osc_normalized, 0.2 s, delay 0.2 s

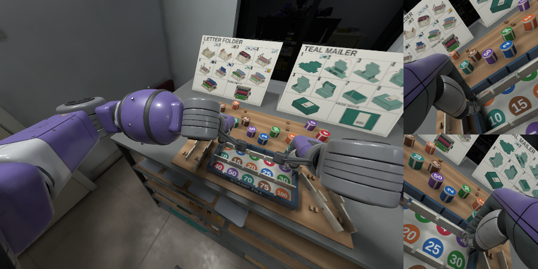R 483 -87 69, 15 0 -99, 99 0 15, 0, tips 16 39 124, 17 53 126, 7 45 63, -10 43 56. L 484 107 68, 15 -1 -99, -99 2 -15, 0, tips 16 -36 125, 17 -50 125, 7 -45 62, -11 -43 55. Base. Camera 178 37 399, 64 32 -70, 45 -89 0

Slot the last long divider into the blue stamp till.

[0.004, 0.001, -0.016, 0.015, 0.073, -0.018, 1.00, 0.000, 0.000, 0.000, 0.000, 0.000, 0.000, 0.000, 0.000, 0.000, 0.000, 0.000, 0.000, 0.014, -0.002, -0.015, 0.011, 0.071, -0.017, 1.00, 0.000, 0.000, 0.000, 0.000, 0.000, 0.000, 0.000, 0.000, 0.000, 0.000, 0.000, 0.000, 0.000, 0.000, 0.000]
